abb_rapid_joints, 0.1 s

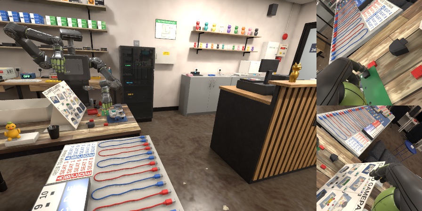R joints 142 24 -114 115 96 -69 87, 424 -45 1106, 0 0 -100, 100 0 0, 96, tips 15 -12 123, 21 106 124, 4 106 125, -13 107 122, -28 104 102. L joints 43 30 -37 85 30 -73 27, 603 219 812, 0 1 -100, -100 6 0, 69, tips 15 9 124, 16 -105 124, 6 -45 62, -10 -42 56, -22 -41 51. Torso joints 379. Base. Camera 1747 138 1244, -86 40 -32, 41 91 4
T_ROB_R: MoveAbsJ [142.2,24.1,-113.7,115.5,95.6,-68.7,87.4], vmax, fine, tool0;
T_ROB_R: g_MoveTo 96.0;
T_ROB_R: Set_thumb [15.0,-12.0,123.1];
T_ROB_R: Set_index [21.1,105.6,124.2];
T_ROB_R: Set_middle [4.0,106.3,125.3];
T_ROB_R: Set_ring [-12.5,106.7,121.6];
T_ROB_R: Set_little [-28.1,104.4,102.2];
T_ROB_L: MoveAbsJ [43.0,30.1,-37.1,85.4,30.2,-72.7,26.8], vmax, fine, tool0;
T_ROB_L: g_MoveTo 68.7;
T_ROB_L: Set_thumb [14.9,8.6,124.1];
T_ROB_L: Set_index [15.7,-104.8,124.1];
T_ROB_L: Set_middle [6.1,-45.3,62.4];
T_ROB_L: Set_ring [-10.1,-42.5,56.2];
T_ROB_L: Set_little [-21.8,-41.5,51.3];
Set_torso [379.2];
Set_base [0.0,0.0,0.0];

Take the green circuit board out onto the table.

T_ROB_L: MoveAbsJ [42.7,26.4,-38.6,82.1,26.6,-70.2,28.6], vmax, fine, tool0;
T_ROB_L: g_MoveTo 53.2;
T_ROB_L: Set_thumb [14.8,-8.3,126.5];
T_ROB_L: Set_index [15.0,-89.5,127.7];
T_ROB_L: Set_middle [6.1,-45.3,62.3];
T_ROB_L: Set_ring [-10.2,-42.7,55.9];
T_ROB_L: Set_little [-21.2,-40.7,51.9];
